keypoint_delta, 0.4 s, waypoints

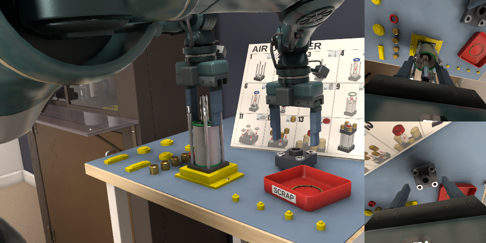R 227 238 803, 1 100 0, 68 -1 -74, 82. L 34 178 793, 0 100 0, 68 0 -73, 56. Base. Camera 310, -2 22 97, 100 8 0

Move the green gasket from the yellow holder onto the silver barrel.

R500500500 L500502499506501495493499509
